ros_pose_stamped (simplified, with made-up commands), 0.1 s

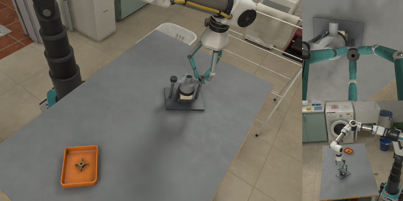R 478 -566 127, 0 0 -100, 73 -68 0, 20, tips 0 -16 199, 15 8 198, -14 9 199. Base. Camera 64 -1062 706, 27 59 -76, 94 -34 7
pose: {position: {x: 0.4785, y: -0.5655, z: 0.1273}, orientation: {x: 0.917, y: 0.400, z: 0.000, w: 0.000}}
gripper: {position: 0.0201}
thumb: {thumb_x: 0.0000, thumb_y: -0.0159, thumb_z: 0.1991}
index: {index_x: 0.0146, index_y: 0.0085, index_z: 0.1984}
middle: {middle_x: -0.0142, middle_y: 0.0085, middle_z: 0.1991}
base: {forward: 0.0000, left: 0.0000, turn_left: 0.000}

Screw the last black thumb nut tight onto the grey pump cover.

pose: {position: {x: 0.4781, y: -0.5656, z: 0.1215}, orientation: {x: 0.917, y: 0.400, z: 0.000, w: 0.000}}
gripper: {position: 0.0052}
thumb: {thumb_x: 0.0000, thumb_y: -0.0108, thumb_z: 0.1981}
index: {index_x: 0.0083, index_y: 0.0043, index_z: 0.1963}
middle: {middle_x: -0.0070, middle_y: 0.0034, middle_z: 0.1970}
base: {forward: 0.0001, left: -0.0001, turn_left: 0.000}
